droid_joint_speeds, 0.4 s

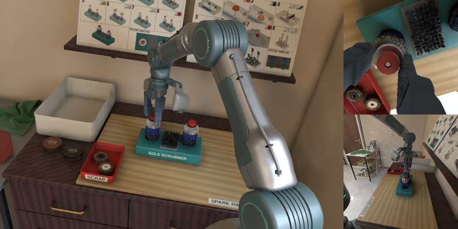R joints -24 48 76 -1 58 -113, 629 266 170, -3 -3 -100, -67 -74 5, 37. Torso joints 329. Camera -409 270 855, 84 -5 -54, 1 -99 11

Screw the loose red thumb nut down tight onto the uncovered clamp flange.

[0.00, 0.03, -0.05, -0.05, -0.01, -1.20, 1.00, 0.000]
